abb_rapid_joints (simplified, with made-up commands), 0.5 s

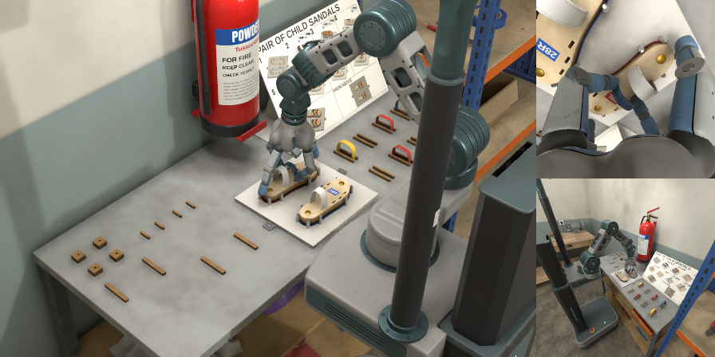R joints 87 -92 35 107 0 35 5, 460 -132 54, 5 1 -100, 100 0 5, 36, tips 0 -28 154, 98 0 156, 0 27 156, -98 0 156. Torso joints 593. Base. Camera -504 1022 1263, 52 -58 -63, -74 -67 0
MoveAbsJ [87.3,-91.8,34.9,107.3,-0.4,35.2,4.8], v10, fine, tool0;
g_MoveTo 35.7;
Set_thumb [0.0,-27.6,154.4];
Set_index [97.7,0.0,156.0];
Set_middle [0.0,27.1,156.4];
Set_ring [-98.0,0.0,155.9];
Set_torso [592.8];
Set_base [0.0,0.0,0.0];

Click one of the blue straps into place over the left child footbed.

MoveAbsJ [87.1,-91.6,33.8,107.9,-0.3,36.1,4.8], v10, fine, tool0;
g_MoveTo 21.0;
Set_thumb [0.0,3.5,138.0];
Set_index [97.7,0.0,155.1];
Set_middle [0.0,-19.7,122.7];
Set_ring [-97.6,0.0,156.1];
Set_torso [591.2];
